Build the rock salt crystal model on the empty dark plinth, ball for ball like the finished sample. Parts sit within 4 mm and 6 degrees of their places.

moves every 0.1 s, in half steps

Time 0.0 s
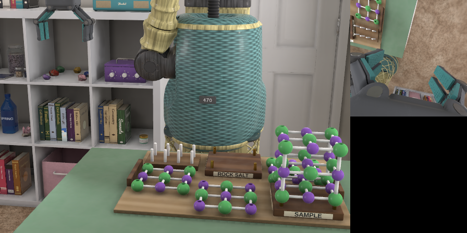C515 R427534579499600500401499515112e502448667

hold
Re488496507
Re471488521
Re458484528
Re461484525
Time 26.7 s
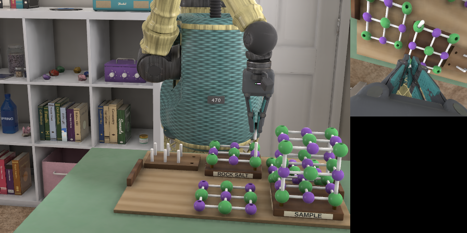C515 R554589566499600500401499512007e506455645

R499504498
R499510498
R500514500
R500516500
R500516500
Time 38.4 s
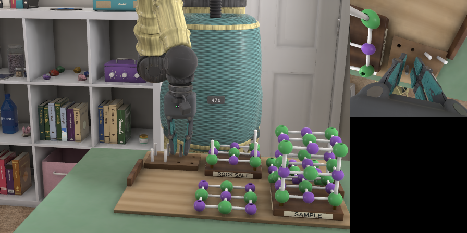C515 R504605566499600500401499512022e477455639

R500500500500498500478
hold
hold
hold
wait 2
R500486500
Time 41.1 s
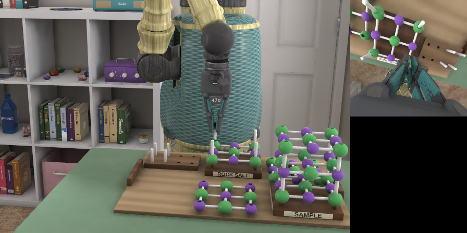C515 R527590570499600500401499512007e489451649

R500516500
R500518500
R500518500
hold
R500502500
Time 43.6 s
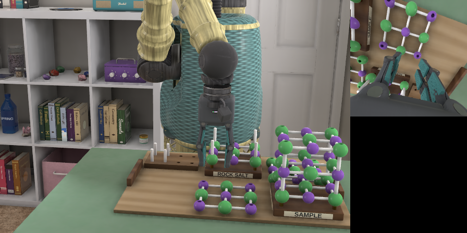C515 R524596523499600501401499512046e489472616

R527506412
R524514433
R518522452
R510522474
R504520492
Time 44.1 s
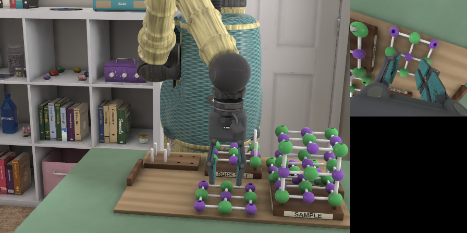C515 R530600507499600501401499512046e494484605

hold
R501502502
hold
R500500500
R500502497
R501510492
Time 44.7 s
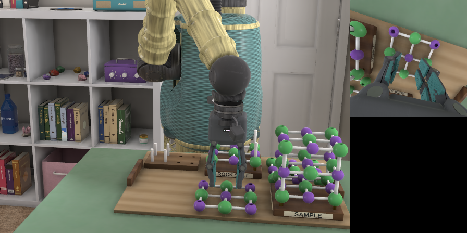C515 R530602506499600500401499512046e494485604

R502518486500498500500
R501516489
R501510494
R500518500
R500532503
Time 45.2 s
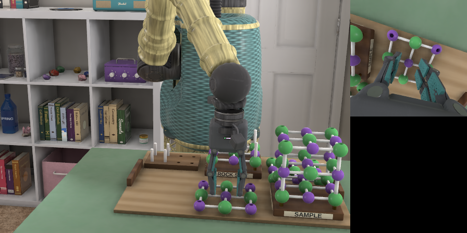C515 R530606504499600500401499511046e494488601

R501534502
R500522500
R500510500
hold
hold
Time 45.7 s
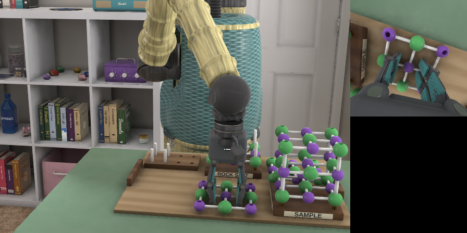C515 R530612504499600500401499511046e495490600

R500498500500500500460
R500498500500500500460
R500498500500500500460
R500500500500500500466
hold
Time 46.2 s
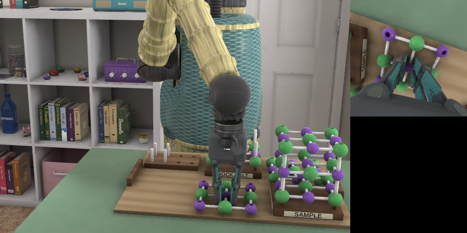C515 R530612504499600500401499511020e495490600

hold
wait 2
R500482500
R501462502
R502434503
R502414509
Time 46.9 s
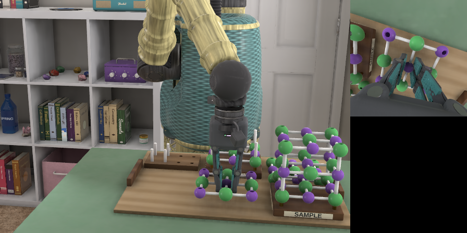C515 R530602505499600500401499511020e495487602

R505410526
R511420550500500500500e491442553
R515442574
R518466590
R518480598
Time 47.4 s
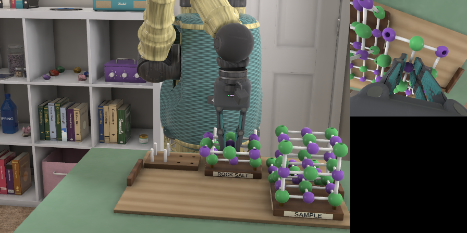C515 R533586520499600499401499511020e494471618

R520486599
R518488600
R518488600
R519488595
R517490586e501468556
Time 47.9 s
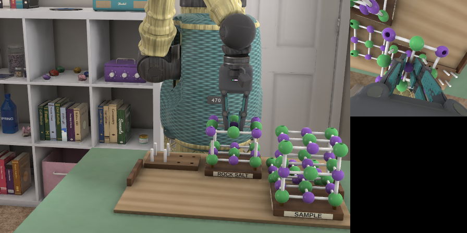C515 R538583549499600499401499512020e496457637

R513504568e500478538
R508516549e503488520
R505520526e505498503
R502518509e503504495
R501510502e502504493
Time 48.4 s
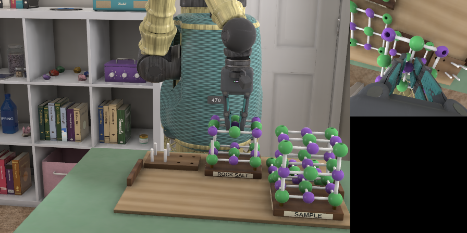C515 R539587558499600500401499512020e496454642

R500504500e500502497
hold
hold
R500502500
R500506500
R500512500
